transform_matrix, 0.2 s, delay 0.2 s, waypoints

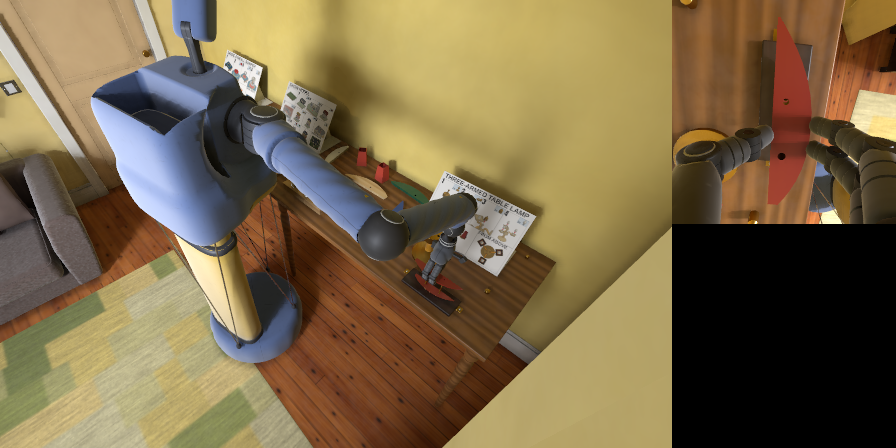R 283 -884 935, -4 0 -100, -99 15 4, 38, tips 0 -23 176, 15 37 177, -15 37 177. Base. Camera -588 -1023 2082, 55 39 -74, 58 -82 0
matrix: -0.149 -0.988 -0.041 0.283 -0.989 0.149 -0.001 -0.884 0.007 0.040 -0.999 0.935; gripper: 0.038; thumb: 0.000 -0.023 0.176; index: 0.015 0.037 0.177; middle: -0.015 0.037 0.177
base: 0.000 0.000 0.000

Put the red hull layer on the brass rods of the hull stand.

matrix: -0.153 -0.987 -0.040 0.283 -0.988 0.153 -0.013 -0.883 0.019 0.037 -0.999 0.932; gripper: 0.023; thumb: 0.000 -0.011 0.172; index: 0.015 0.026 0.175; middle: -0.015 0.025 0.174
